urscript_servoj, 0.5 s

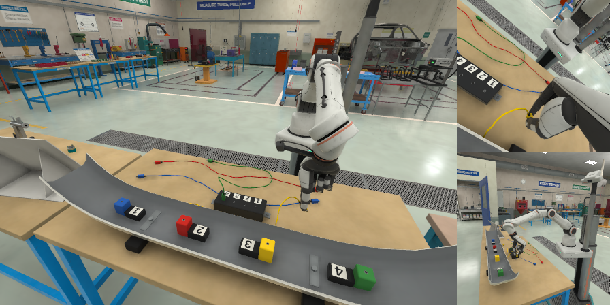R joints -23 50 58 -37 118 143, 641 241 115, 20 11 -97, -92 -33 -23, 0, tips 21 53 176, 22 82 178, 9 64 89, -14 61 79, -31 60 72. Torso joints 564. Base. Camera 1200 372 580, -68 -55 -48, -63 77 2
servoj([-0.4048, 0.8746, 1.0097, -0.6401, 2.0568, 2.4915])
rq_move(255)
set_thumb([0.021, 0.053, 0.176])
set_index([0.022, 0.082, 0.178])
set_middle([0.009, 0.064, 0.089])
set_ring([-0.014, 0.061, 0.079])
set_little([-0.031, 0.060, 0.072])
set_torso([0.564])
set_base([0.000, 0.000, 0.0000])

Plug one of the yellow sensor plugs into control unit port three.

servoj([-0.4224, 0.9272, 0.9838, -1.0404, 2.1567, 2.5205])
set_thumb([0.023, 0.071, 0.170])
set_index([0.025, 0.063, 0.171])
set_middle([0.009, 0.063, 0.089])
set_ring([-0.014, 0.060, 0.079])
set_little([-0.030, 0.059, 0.072])
